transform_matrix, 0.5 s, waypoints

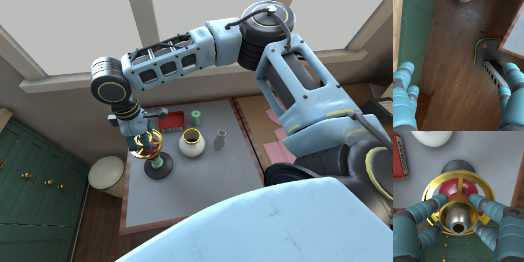R 403 -3 220, 0 0 -100, -94 33 0, 25, tips 19 -20 130, 19 21 130, -19 21 130, -19 -21 130. L 299 458 461, 0 0 -100, 0 -100 0, 112, tips 19 66 131, 19 -66 131, -19 -66 131, -19 66 131. Base. Head -28 56. Camera 115 -32 626, 49 -27 -83, -47 -88 0
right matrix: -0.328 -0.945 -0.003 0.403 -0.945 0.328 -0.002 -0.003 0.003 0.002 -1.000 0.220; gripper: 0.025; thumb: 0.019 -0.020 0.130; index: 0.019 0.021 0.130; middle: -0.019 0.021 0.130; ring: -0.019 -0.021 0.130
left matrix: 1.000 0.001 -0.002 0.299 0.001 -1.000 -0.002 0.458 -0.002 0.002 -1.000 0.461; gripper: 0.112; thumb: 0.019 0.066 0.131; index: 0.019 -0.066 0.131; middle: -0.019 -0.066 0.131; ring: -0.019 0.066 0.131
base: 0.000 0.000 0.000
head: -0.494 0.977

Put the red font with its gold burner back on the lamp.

right matrix: -1.000 0.023 -0.004 0.403 0.023 1.000 0.000 -0.002 0.004 0.000 -1.000 0.220; gripper: 0.011; thumb: 0.018 -0.010 0.126; index: 0.019 0.002 0.123; middle: -0.018 0.002 0.123; ring: -0.018 -0.002 0.123
left matrix: 1.000 0.001 -0.001 0.299 0.001 -1.000 -0.001 0.457 -0.001 0.001 -1.000 0.461
base: 0.000 0.000 0.001
head: -0.491 0.977
